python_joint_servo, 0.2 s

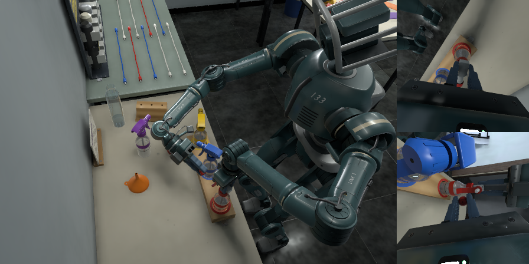R joints 71 8 -84 44 -39 88 -14, 473 53 165, -57 72 -39, -29 28 92, 19. L joints 102 41 -107 113 -85 78 4, 415 150 187, 1 0 -100, 91 42 1, 20. Torso joints 394. Base. Camera 678 589 1087, -20 -60 -78, -96 27 4
right.servo_j([1.240, 0.145, -1.466, 0.765, -0.674, 1.530, -0.250])
right.gripper.move(0.019)
left.servo_j([1.779, 0.721, -1.868, 1.965, -1.492, 1.360, 0.077])
left.gripper.move(0.020)
torso.move(0.394)
base.move(0.000, 0.000, 0.000)

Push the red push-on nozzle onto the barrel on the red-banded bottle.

right.servo_j([1.190, 0.083, -1.375, 0.667, -0.657, 1.658, -0.627])
right.gripper.move(0.000)
left.servo_j([1.778, 0.718, -1.870, 1.962, -1.490, 1.363, 0.074])
left.gripper.move(0.001)
